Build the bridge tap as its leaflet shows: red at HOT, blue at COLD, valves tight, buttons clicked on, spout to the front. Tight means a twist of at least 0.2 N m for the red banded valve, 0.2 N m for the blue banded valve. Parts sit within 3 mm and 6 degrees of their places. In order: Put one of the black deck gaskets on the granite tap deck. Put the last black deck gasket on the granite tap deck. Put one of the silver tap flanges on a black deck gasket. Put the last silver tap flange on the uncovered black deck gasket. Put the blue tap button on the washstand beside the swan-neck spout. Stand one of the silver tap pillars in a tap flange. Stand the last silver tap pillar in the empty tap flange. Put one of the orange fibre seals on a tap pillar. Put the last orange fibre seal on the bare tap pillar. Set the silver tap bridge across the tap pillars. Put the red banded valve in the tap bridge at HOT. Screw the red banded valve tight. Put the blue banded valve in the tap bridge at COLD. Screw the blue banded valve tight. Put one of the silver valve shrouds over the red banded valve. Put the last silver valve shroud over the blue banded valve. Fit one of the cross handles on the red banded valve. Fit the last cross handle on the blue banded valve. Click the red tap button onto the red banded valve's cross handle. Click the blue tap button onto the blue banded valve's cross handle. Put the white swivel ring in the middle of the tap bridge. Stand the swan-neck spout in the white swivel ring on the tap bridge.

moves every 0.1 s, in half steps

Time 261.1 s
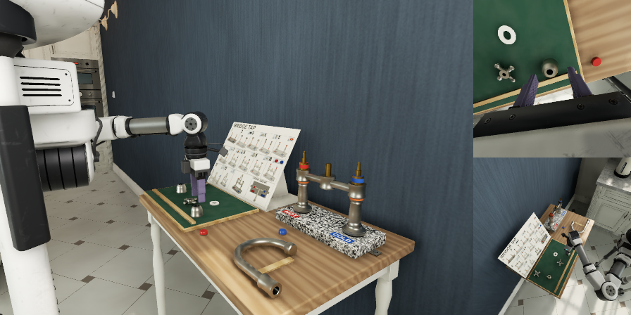C511 R470576459501600501543500410055e380522465

R489514504
R498504502500500500500
R500500500
hold
R500502500
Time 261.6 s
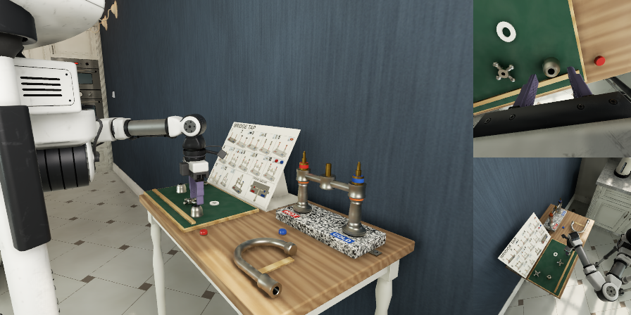C511 R470577459501600501544500410055e379523465

R500512502498498500500
R498524502
R498542500498498502500
R498550500
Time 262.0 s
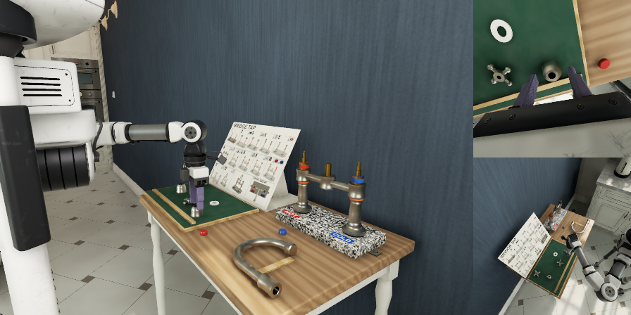C511 R469583460500600500545500411055e379525465

R500546500
R500530502
R500514500
hold
